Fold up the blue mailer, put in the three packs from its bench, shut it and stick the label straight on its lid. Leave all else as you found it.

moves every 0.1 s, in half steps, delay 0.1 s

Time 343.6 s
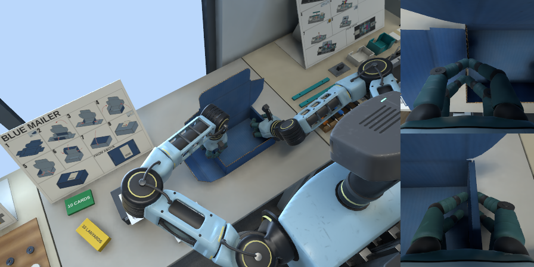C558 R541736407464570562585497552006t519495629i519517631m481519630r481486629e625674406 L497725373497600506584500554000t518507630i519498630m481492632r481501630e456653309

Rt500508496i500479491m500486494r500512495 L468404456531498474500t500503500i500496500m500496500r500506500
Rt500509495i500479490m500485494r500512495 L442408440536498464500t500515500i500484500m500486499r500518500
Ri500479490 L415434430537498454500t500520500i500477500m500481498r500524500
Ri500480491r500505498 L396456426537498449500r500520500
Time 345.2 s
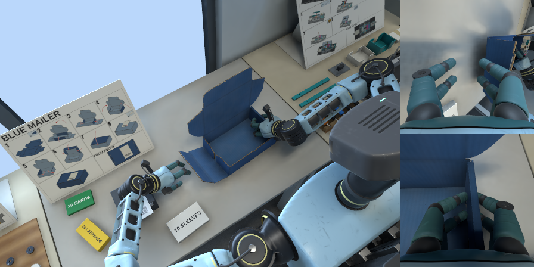C558 R541736408462568563584497554004t519495628i519515630m481515628r481494625e626674406 L469728354551570550559429539039t518528631i519473631m481472631r481528631e452668254

L602434571508492505500
L600452568508492505500
L595474566506490510500r500501500
L587490562503490517500
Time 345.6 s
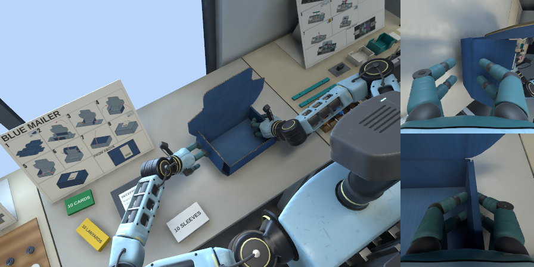C558 R541736408462568563584497554004t519495628i519515630m481515628r481494625e626674406 L485718365547570554560430539039t518528631i519473631m481472631r481527631e450665261

L576504554498488534500
L559514543492486552500e497454610
L541522536490484567500r500503501
L525524529490482572500
